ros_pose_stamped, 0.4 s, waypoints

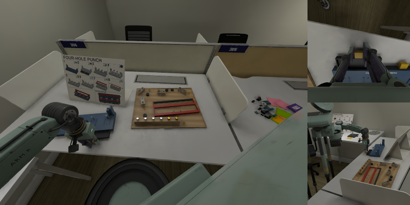R 542 140 23, 0 1 -100, 37 93 1, 23. Base. Head -28 48. Camera 226 -37 543, 59 -31 -74, -47 -88 0
pose: {position: {x: 0.5418, y: 0.1398, z: 0.0230}, orientation: {x: -0.186, y: -0.982, z: -0.004, w: 0.003}}
gripper: {position: 0.0230}
base: {forward: 0.0000, left: 0.0000, turn_left: 0.000}
head: {pan: -0.488, tilt: 0.838}

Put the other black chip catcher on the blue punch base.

pose: {position: {x: 0.5745, y: 0.1266, z: 0.0228}, orientation: {x: -0.186, y: -0.983, z: -0.004, w: -0.001}}
gripper: {position: 0.0140}
base: {forward: 0.0001, left: 0.0001, turn_left: 0.000}
